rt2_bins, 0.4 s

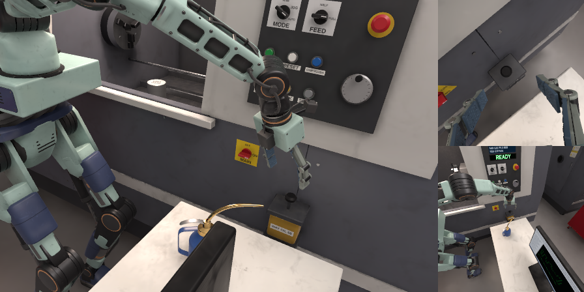R 690 127 175, 21 34 -92, 86 -51 0, 96. Camera 757 -557 612, -30 81 -50, 92 38 7

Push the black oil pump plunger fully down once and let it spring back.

1 128 128 128 128 128 128 77
